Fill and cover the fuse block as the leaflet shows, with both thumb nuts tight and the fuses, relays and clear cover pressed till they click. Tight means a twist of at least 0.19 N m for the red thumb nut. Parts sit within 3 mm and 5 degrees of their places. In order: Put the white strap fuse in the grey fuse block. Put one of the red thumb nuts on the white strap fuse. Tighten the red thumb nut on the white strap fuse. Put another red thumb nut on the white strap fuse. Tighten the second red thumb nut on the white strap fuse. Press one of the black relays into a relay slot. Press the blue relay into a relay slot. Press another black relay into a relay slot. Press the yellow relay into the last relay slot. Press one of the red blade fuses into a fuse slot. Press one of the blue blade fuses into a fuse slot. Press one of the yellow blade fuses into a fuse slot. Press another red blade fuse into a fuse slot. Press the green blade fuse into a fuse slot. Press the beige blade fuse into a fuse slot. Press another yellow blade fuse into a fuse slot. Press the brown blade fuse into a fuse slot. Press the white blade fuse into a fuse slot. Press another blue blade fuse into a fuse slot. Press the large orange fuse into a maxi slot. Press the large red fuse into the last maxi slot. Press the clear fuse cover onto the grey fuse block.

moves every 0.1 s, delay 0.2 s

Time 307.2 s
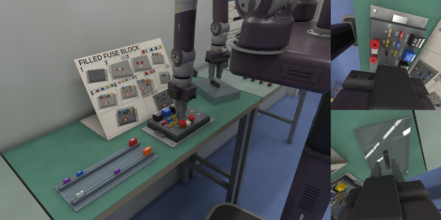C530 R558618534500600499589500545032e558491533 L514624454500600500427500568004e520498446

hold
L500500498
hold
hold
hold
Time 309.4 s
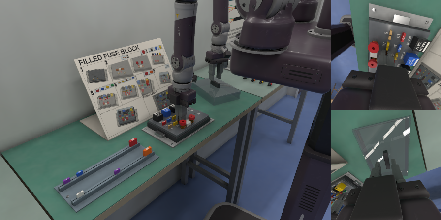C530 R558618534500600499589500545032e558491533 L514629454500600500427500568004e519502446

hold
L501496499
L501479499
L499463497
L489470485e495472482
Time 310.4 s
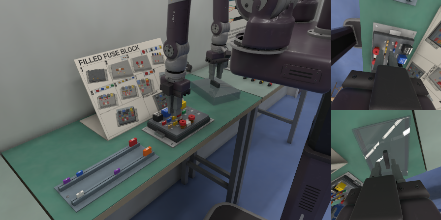C530 R558618534500600499589500545032e558491533 L506616444500600500427500568016e515490435

L467503456
L467503455
L467504455
L466504456
L466504456
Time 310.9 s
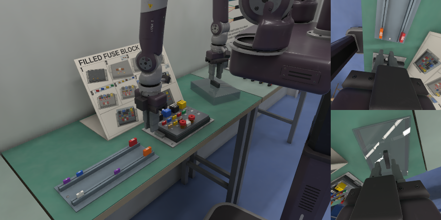C530 R558618534500600499589500545032e558491533 L487618421501600501427500568016e502492415

L467504456
L467505456
L466505456
L467506457
L467506457
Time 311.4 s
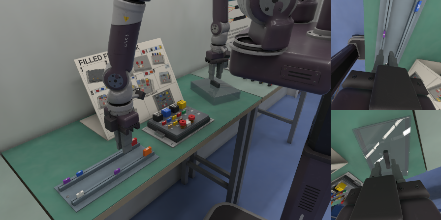C530 R558618534500600499589500545032e558491533 L468620398501600502427500568016e494498397

L467507457
L468508459
L474508465498499501500
L482507475
L491504487499500501500
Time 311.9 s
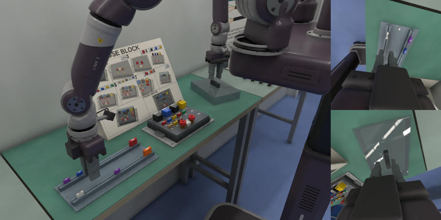C530 R558618534500600499589500545032e558491533 L452624378501600502427500568016e487509383

L498500495
L500498499
hold
hold
hold
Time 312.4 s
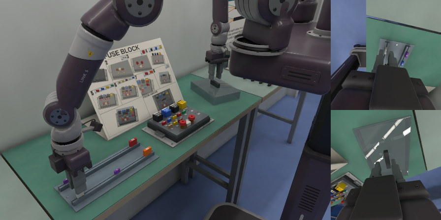C530 R558618533500600499589500545032e558491533 L445627369501600500426500567016e486514380

hold
L501499501
hold
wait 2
L502507500500501500500
L502514500
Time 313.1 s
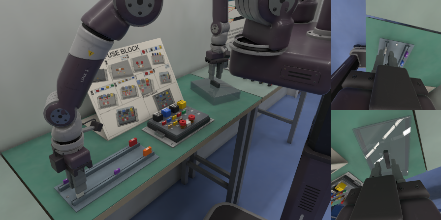C530 R557618533500600499589500545032e558491533 L445627369500600500426500567016e486514380

L502514500
L501509500
L501504500
hold
hold
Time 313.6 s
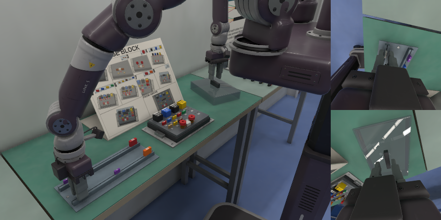C530 R557618533500600499589500545032e558491533 L445633369501600500427501568016e485520380

L501498500500500501484
hold
hold
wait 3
L501489500
L503479503
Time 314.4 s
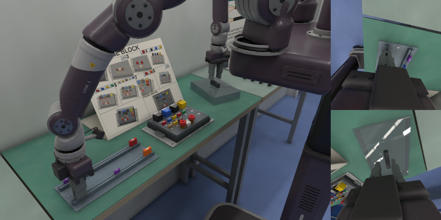C530 R557618533500600499589500545032e558491533 L445633369500600500427500568004e485520380

L514480515
L524486528
L531491536
L534493541500501499500
L536494543
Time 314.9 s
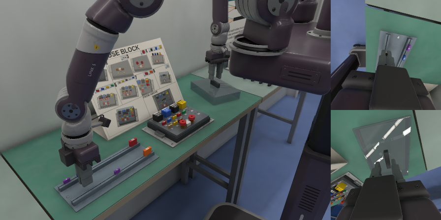C530 R557618533501600499589500545032e558491533 L448626373499600500427500568004e487509383

L536495543
L537495543
L537495543
L537496543
L537496543
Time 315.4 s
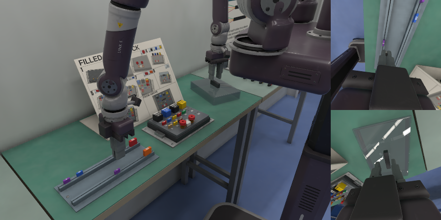C530 R558618534501600499589500545032e558491533 L467623396500600499427501569004e493499399

L536496543
L536497543
L537497542
L537497543
L538498544502500499500
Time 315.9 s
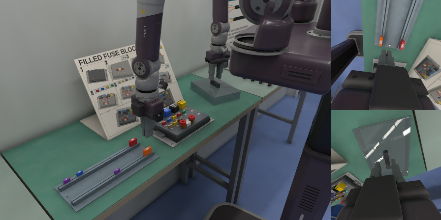C530 R558618534501600499589500545032e558491533 L488621422500600499427501569004e502495417

L538498543
L537499542
L535499542
L532501540
L526504534
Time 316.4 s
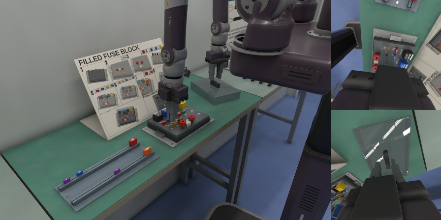C530 R558618534500600499589500545032e558491533 L508620445500600500427500569004e515493438

L515508520
L504511508
L500508502
hold
hold
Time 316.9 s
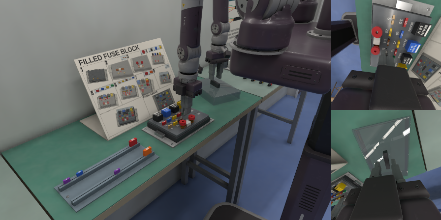C530 R558618534500600499589500545032e558491533 L519623459500600499427501569004e524497450

hold
L500500499
L500505498
L499509498
L499508498
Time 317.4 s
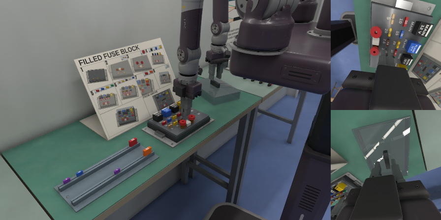C530 R558618534500600499589500545032e558491533 L519624459500600500427500569004e524498450

L500506499
L501506499
L500506499
L500505499
hold
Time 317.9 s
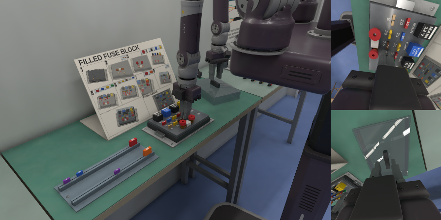C530 R558618534500600499589500545032e558491533 L519628459500600500427500569004e523501450

L500503499
L500503499
L500504499
hold
hold
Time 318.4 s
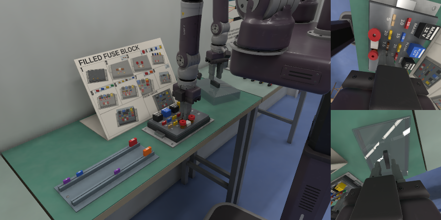C530 R558618534500600499589500545032e558491533 L519629459500600500427500569004e523502450

L500499499
L500498499500500500510
L500498499500500501508
hold
hold
L501496499
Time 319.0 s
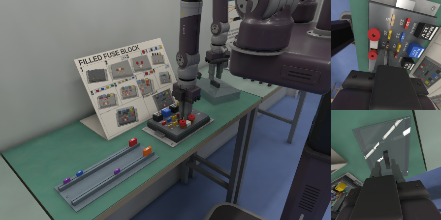C530 R558618534500600499589500545032e558491533 L519628459500600500427501569013e523501451

L501479499
L498464497
L487470487
L476485476500500500504
Re500500501 L467495469e473496472
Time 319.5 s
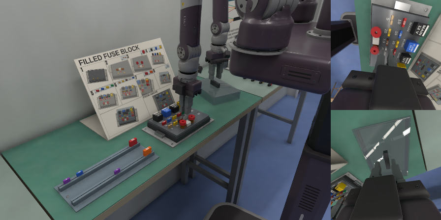C530 R558618534500600499589500545032e558491533 L518620459500600500427500569012e523493452

L463499464
L462501463
L462503463
Re500500499 L462504463e462504472
Re500500498 L461503463e463504471
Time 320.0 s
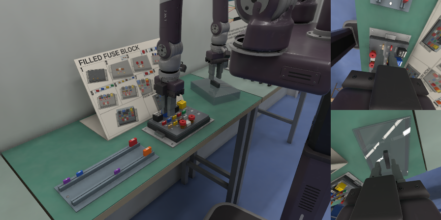C530 R558618534500600499589500545032e558491533 L500616443500600500427500569016e508489437

Re500500498 L460503464e468505467
L459504464e479508465
Re501500500 L458504464e489510463
L459503465500499500500
L461503464
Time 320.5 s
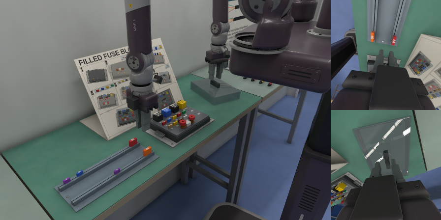C530 R557618534500600499589500545032e558491533 L480619424500600500427500569016e489492420

L461505463
L461506463
L462507464
L462507464
L463508465
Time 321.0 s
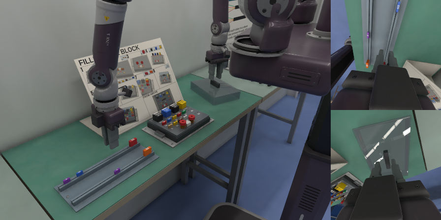C530 R558618534500600499589500545032e558491533 L457622405501600501427500568016e482499403

L470508471
L479507479
L489504489
hold
hold
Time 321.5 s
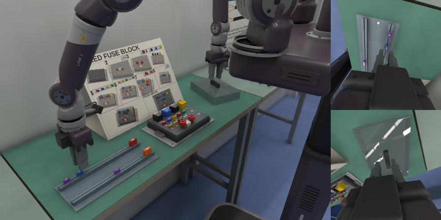C530 R557618533500600499589500545032e558491533 L440626389501600501427500568016e478511392

hold
L501507499
L502515499499499501500
L502515500
L501510501
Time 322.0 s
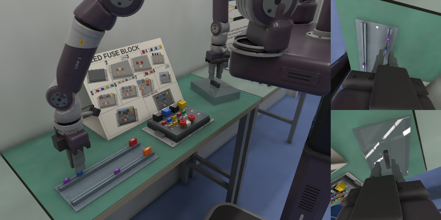C530 R558618534500600499589500545032e558491533 L439628388500600500427500568016e478513391

L501504500
hold
hold
hold
L501499500500500500484
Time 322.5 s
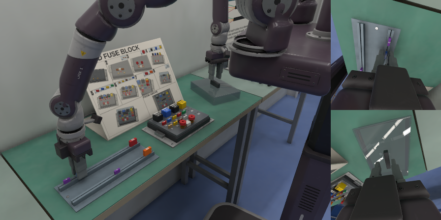C530 R557618533500600499589500545032e558491533 L439633388500600499426500567016e478517391

hold
hold
hold
L501499500
hold
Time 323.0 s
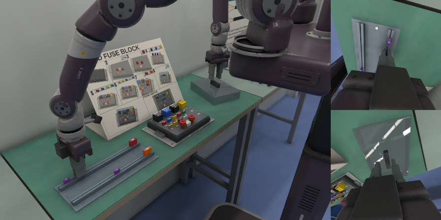C530 R558618533500600499589500545032e558491533 L439633388500600499426500567004e478517391

hold
L501488500
L503479502501500500500
L514480512
L527487523
L535490531
L539493535500501499500
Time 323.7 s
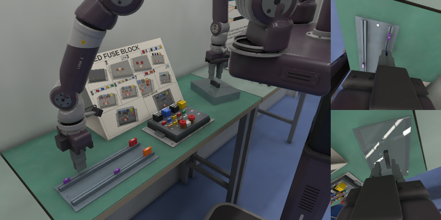C530 R557618533501600499589500545032e558491533 L441627390499600500426499567004e479510393

L541494537
L541494536
L541495536
L542496536
L541496536
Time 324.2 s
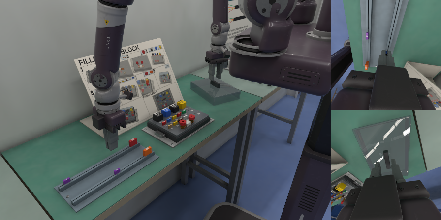C530 R558618534501600499589500545032e558491533 L462623409499600499427500568004e484499406

L541496536
L542496537
L542496536
L542497536500501500500
L540497536
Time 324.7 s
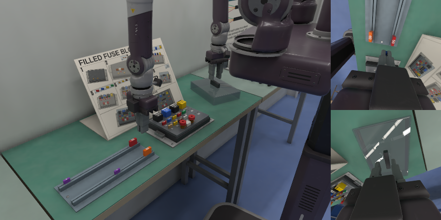C530 R558618534500600499589500545032e558491533 L484621429500600500427500568004e493494425

L540497537
L540497537
L540498537
L539499537
L536501535
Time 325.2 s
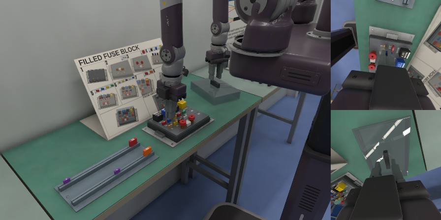C530 R558618534500600499589500545032e558491533 L507620448499600499427500569004e510493445

L531503530
L518508518
L505511508
L500508502
hold
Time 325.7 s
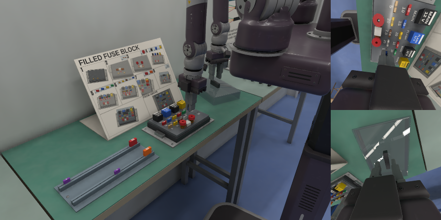C530 R558618534500600499589500545032e558491533 L523621463499600499427500569004e527495458

L500499499501500500500
hold
hold
L500501499
L500505499
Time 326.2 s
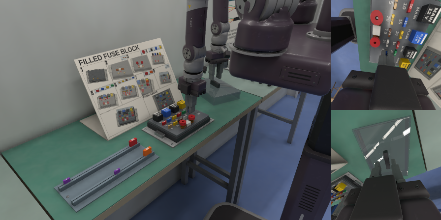C530 R558618534500600499589500545032e558491533 L524624464500600500427500569004e527497456

L500509498500500499500
L500510498
L500507499
L500506499
L500506499
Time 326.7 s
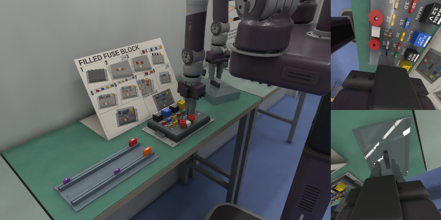C530 R558618534500600499589500545032e558491533 L523627464501600500427501569004e527501455

hold
hold
L500503499
L500504499
hold
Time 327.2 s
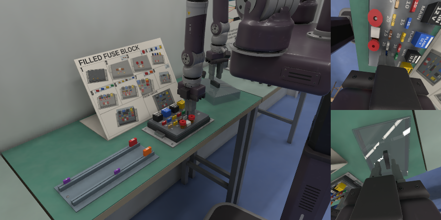C530 R558618534500600499589500545032e558491533 L524629464501600500427501569004e527502455

hold
L500499499
L500499499500500500510
L500499499500500501508
L501496497
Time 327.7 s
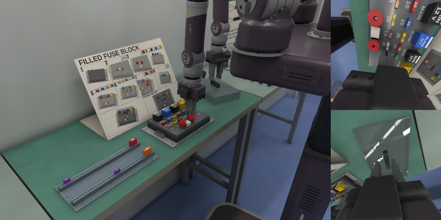C530 R558618534500600499589500545032e558491533 L524629464501600500427501569004e527502454

L501479498
L499463496
L490469485
L480484471500500500508
L472495460
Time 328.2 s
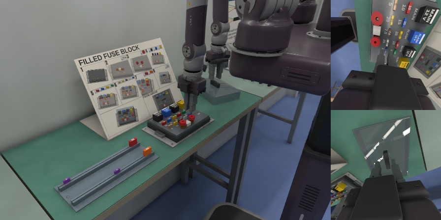C530 R558618534500600499589500545032e558491533 L523620464500600500427500569012e527493455

L469500454
Re500500501 L468503452e470503465
Re500500502 L469506452e469505466
L469508452500499500500e462506470
Re499500499 L470508453500499500500e456507471
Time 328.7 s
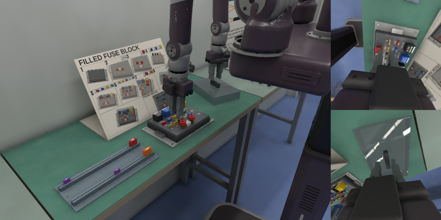C530 R558618534500600499589500545032e558491533 L508616444500600500427500569020e516490436

Re500501498 L468510453e459509466
L468510455e469511462
Re500500499 L474510463e476511469
L482510474e484511478
L490506487e493507490
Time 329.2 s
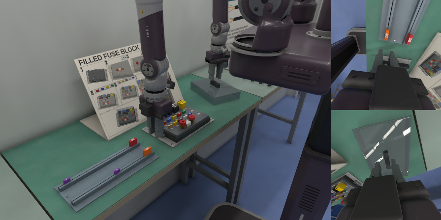C530 R557618534500600499589500545032e558491533 L491622419501600501427500568020e494494417

L497501496
hold
hold
L500510500
L500519501499500500500
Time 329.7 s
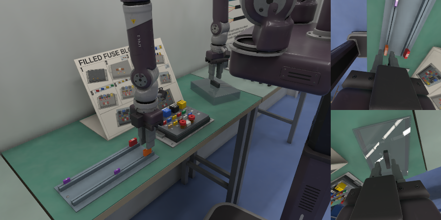C530 R558618534500600499589500545032e558491533 L486625412500600501427500568020e490497411

L500518501
L501512500
L501505499
hold
L501499500
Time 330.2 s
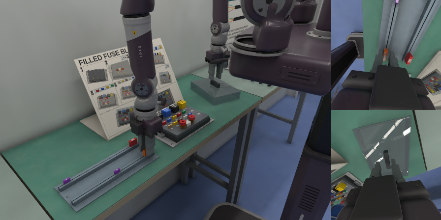C530 R557618534500600499589500545032e558491532 L486632412500600499427501568020e488505412

hold
L501500500500500501480
hold
L501499499
hold
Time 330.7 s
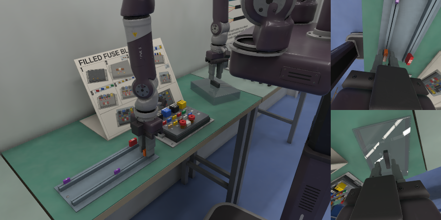C530 R558618534500600499589500545032e558491532 L486633412500600499427500568018e488505412

hold
hold
L501486500501500499500
L502473502
L509473514
L518479528
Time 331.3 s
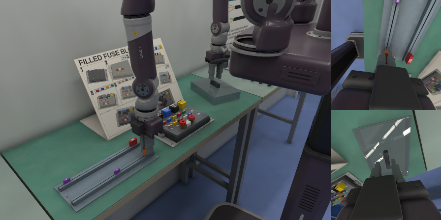C530 R557618534501600499589500545032e558491532 L486630412500600500427500568008e489503411

L524484539
L528488545
L530491547
L530493547
L530494547
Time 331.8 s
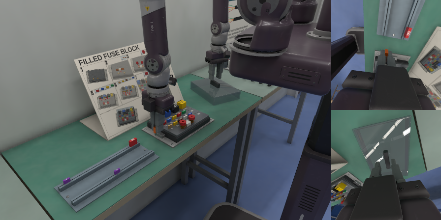C530 R558618534500600499589500545032e558491532 L495619428500600499427500568008e498492427

L530495547e528496541
L530497547e528498538
Re499501500 L529500547e527501538
L528503547
L528505545
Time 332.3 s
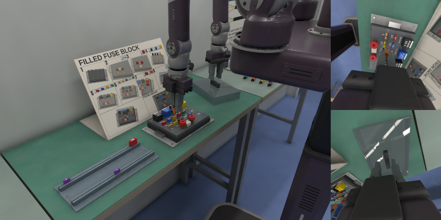C530 R558618534500600499589500545032e558491533 L512617455500600499427501568008e515490450

L522510535
L514513524501501500500
L507509513
L503502504501500500500
Le494498517
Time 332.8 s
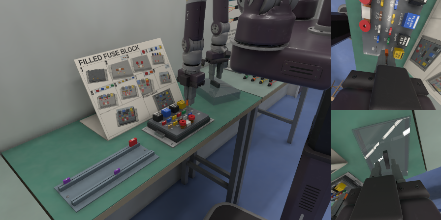C530 R558618534500600499589500545032e558491533 L524621475500600499427501568008e528495464

L500499499e493497518
hold
hold
L500500499
L500505498
L500510498
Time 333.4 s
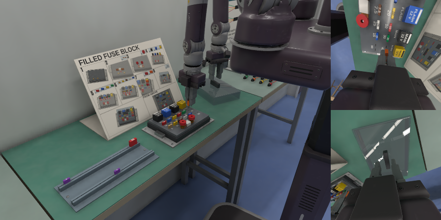C530 R558618534500600499589500545032e558491533 L525622477500600500427500568008e529496465

L500509499
L500507499
L500506499
L500506499
L500504499
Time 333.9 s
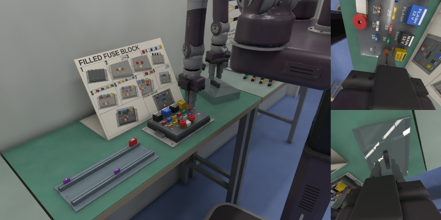C530 R558618534500600499589500545032e558491533 L524626476500600500427501568008e528500465

L500505499
L500506499
L500506499
L500505499
L500504499
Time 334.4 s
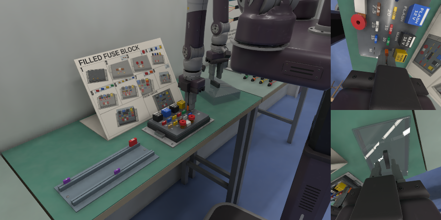C530 R558618534500600499589500545032e558491533 L524627476500600500427500568008e528501465

hold
hold
L500499499
L500499499500500500510
L500499499500500500508
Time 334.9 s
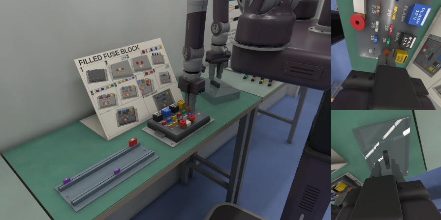C530 R558618534500600499589500545032e558491533 L524628476500600500427500568008e528502466

L501497498
L501485499
L498475497501500501500
L488479486
Re500500501 L476489475500500500504e480490480
